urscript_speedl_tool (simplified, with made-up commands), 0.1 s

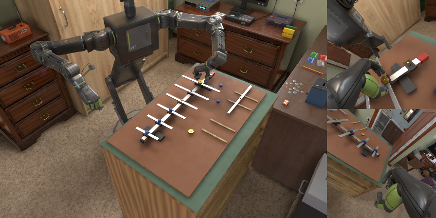R -369 913 953, 0 100 1, 76 0 -66, 15, tips 18 26 107, 17 68 107, 6 43 74, -10 40 66, -21 39 60. L 205 967 1243, 1 100 -1, 76 -2 -65, 36, tips 15 -22 124, 24 -72 125, 7 -72 125, -10 -40 66, -22 -39 60. Base. Camera 1926, -2 70 72, 100 3 0

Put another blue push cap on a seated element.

right: speedl(in_tool([0.000, 0.000, 0.000, 0.00, 0.00, 0.00]), a=5)
right: rq_move(215)
right: set_thumb([0.000, 0.000, 0.000])
right: set_index([0.000, 0.000, 0.000])
right: set_middle([0.000, 0.000, 0.000])
right: set_ring([0.000, 0.000, 0.000])
right: set_little([0.000, 0.000, 0.000])
left: speedl(in_tool([0.080, 0.068, -0.026, 0.00, 0.02, -0.84]), a=5)
left: rq_move(160)
left: set_thumb([0.000, 0.000, 0.000])
left: set_index([0.000, 0.000, 0.000])
left: set_middle([0.000, 0.000, 0.000])
left: set_ring([0.000, 0.000, 0.000])
left: set_little([0.000, 0.000, 0.000])
set_base([0.000, 0.000, 0.00])
